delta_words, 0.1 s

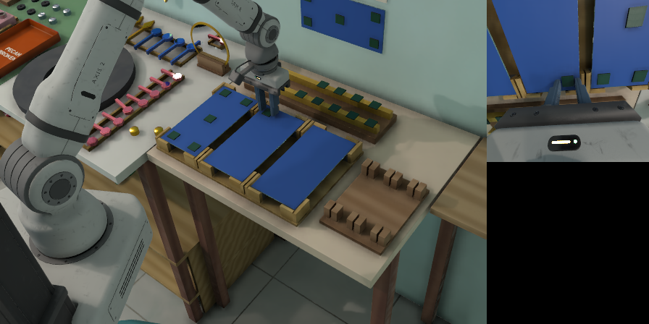R -41 918 1090, 0 100 0, -77 0 64, 28. Base. Camera 962, -8 71 70, 99 11 0

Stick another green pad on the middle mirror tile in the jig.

R up 3
